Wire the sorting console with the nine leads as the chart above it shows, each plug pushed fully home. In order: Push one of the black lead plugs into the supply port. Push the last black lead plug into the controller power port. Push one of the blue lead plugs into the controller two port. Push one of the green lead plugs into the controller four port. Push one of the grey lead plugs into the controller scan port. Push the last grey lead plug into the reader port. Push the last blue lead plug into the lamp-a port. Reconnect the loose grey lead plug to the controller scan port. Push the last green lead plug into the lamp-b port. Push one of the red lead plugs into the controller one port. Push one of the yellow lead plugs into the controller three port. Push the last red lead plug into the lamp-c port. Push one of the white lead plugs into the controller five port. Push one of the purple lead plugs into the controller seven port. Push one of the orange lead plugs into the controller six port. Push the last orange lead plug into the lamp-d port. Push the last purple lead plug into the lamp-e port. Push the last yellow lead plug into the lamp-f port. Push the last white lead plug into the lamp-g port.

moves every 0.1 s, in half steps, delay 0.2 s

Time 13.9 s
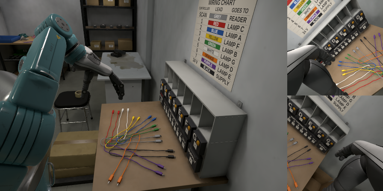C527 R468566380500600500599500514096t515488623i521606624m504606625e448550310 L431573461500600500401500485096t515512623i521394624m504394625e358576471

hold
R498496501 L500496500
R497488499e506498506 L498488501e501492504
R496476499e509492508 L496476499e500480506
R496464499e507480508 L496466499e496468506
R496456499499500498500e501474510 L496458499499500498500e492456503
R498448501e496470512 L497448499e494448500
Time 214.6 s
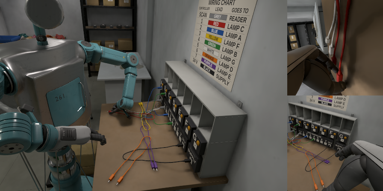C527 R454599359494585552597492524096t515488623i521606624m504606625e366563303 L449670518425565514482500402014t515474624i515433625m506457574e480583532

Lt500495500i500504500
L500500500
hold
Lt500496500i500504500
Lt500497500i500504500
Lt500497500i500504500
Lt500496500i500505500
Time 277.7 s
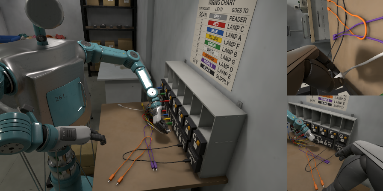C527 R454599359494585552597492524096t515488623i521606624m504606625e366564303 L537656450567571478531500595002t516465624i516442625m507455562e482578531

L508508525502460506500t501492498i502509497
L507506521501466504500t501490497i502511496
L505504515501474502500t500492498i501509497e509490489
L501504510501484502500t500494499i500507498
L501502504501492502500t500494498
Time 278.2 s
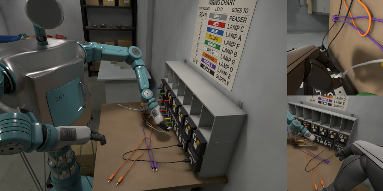C527 R454599359494585552597492524096t515488623i521606624m504606625e366564303 L539658458567574504493501600002t516465624i516442625m507455562e485573529

Li501507498
hold
hold
hold
hold
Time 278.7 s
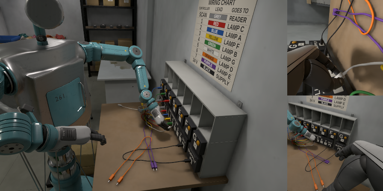C527 R454599359494585552597492524096t515488623i521606624m504606625e366564303 L539658459566575510485500599002t516465624i516442625m507455562e486572528

hold
hold
hold
hold
hold
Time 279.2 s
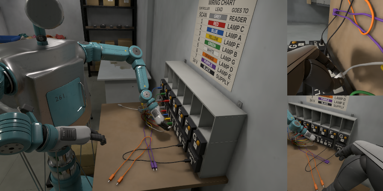C527 R454599359494585552597492524096t515488623i521606624m504606625e366564303 L539658459566575510485500599002t516465624i516442625m507455562e486572528

hold
hold
hold
hold
hold
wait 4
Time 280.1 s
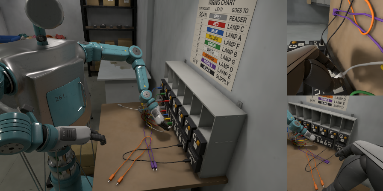C527 R454599359494585552597492524096t515488623i521606624m504606625e366564303 L539658459566575510485500599002t516465624i516442625m507455562e486572528

hold
hold
hold
hold
hold
hold
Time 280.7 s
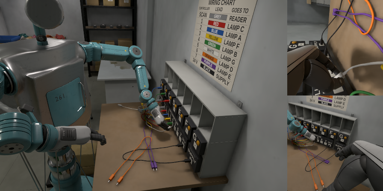C527 R454599359494585552597492524096t515488623i521606624m504606625e366564303 L539658459566575510485500599002t516465624i516442625m507455562e486572528

hold
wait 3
Lt499495499i501508497
hold
hold
hold
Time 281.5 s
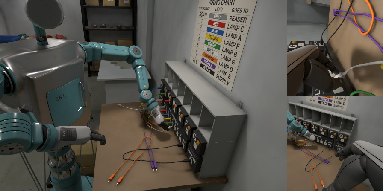C527 R454599359494585552597492524096t515488623i521606624m504606625e366564303 L539658459566575510485500599002t516466624i516443625m507455562e486572528

hold
hold
hold
hold
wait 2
Lt501493498i501505498
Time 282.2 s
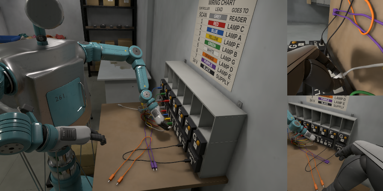C527 R454599359494585552597492524096t515488623i521606624m504606625e366564303 L539658459566575510485500599002t515466624i516444625m507455562e486572528

hold
hold
hold
hold
hold
hold
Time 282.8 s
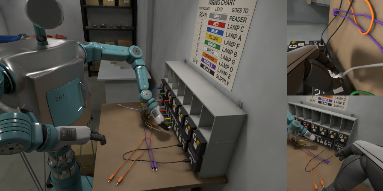C527 R454599359494585552597492524096t515488623i521606624m504606625e366564303 L539658459566575510485500599001t515465624i516443624m507455562e486572528

hold
hold
hold
hold
hold
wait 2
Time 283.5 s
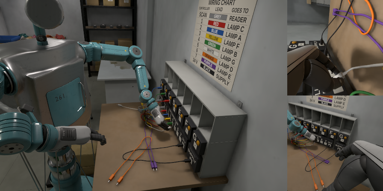C527 R454599359494585552597492524096t515488623i521606624m504606625e366564303 L539658459566575510485500599001t516465624i516443624m507455562e486572528

hold
hold
hold
hold
hold
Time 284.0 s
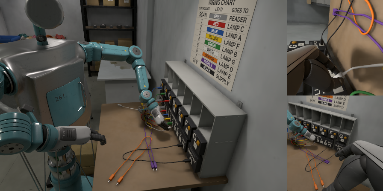C527 R454599359494585552597492524096t515488623i521606624m504606625e366564303 L539658459566575510485500599000t516464624i516443624m507455562e486572528

hold
hold
hold
hold
hold
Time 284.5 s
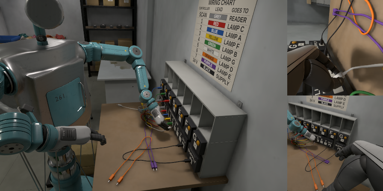C527 R454599359494585552597492524096t515488623i521606624m504606625e366564303 L539658459566575510485500599000t516464624i516443624m507455562e486572528

hold
hold
hold
hold
hold
hold
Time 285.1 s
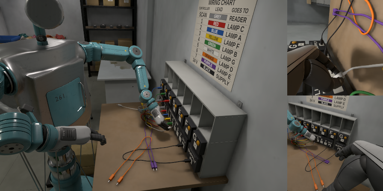C527 R454599359494585552597492524096t515488623i521606624m504606625e366564303 L539658459566575510485500599000t516464624i516443624m507455562e486572528

hold
hold
L491498491
L483500480t500495499i500505499m500500501
L480516477t500496499
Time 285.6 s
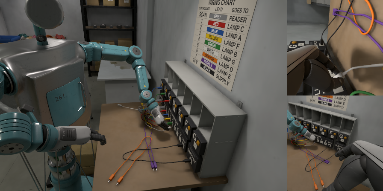C527 R454599359494585552597492524096t515488623i521606624m504606625e366564303 L539658459566575510485500599001t516465624i516443624m507455562e486572528

L480534479499500498500i501505499m500501502
L489544487i501505499
L496544495t501496499m499501502
L500536500
L500526500m500500502
